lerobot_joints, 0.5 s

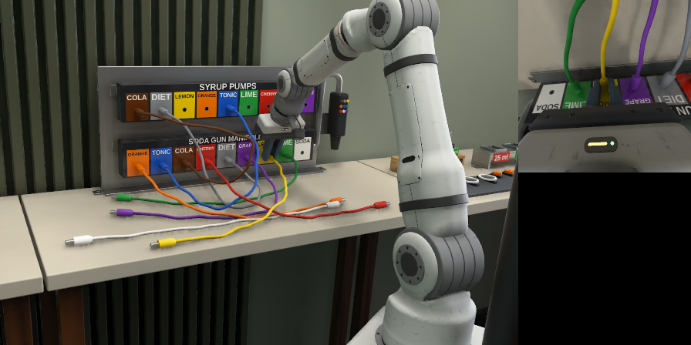R joints 29 17 103 0 32 -1, 584 -292 71, 42 -23 -88, 47 88 -1, 14. Torso joints 278. Base. Camera -146 845 421, 53 -80 -28, -82 -57 5
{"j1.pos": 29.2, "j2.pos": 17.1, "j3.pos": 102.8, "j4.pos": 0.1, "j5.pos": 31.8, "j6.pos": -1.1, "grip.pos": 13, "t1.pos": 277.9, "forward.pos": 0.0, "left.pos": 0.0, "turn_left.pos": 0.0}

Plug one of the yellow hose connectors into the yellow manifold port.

{"j1.pos": 29.2, "j2.pos": 17.2, "j3.pos": 102.6, "j4.pos": 0.1, "j5.pos": 31.9, "j6.pos": -1.1, "grip.pos": 26, "t1.pos": 278.0, "forward.pos": -0.2, "left.pos": 0.0, "turn_left.pos": 0.0}
